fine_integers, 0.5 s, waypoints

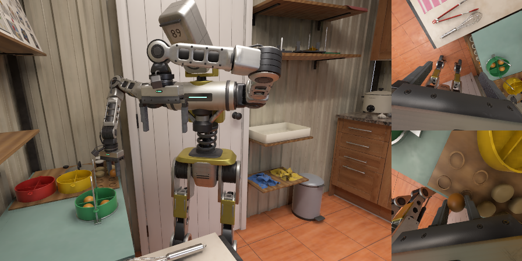R 100 -446 50, 0 0 -100, -13 -99 0, 36. L 402 -31 364, 0 0 -100, 0 -100 0, 110. Base. Camera 983 212 503, -94 -24 -23, -24 97 -3
9953,-44624,4962,31347,-2022,-44,3629,40221,-3085,36400,31416,8,8,11000,0,0,0

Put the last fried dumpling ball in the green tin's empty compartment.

18128,-34134,8701,31350,-2014,-37,3574,40250,-3104,36388,31415,8,4,11000,0,1,3
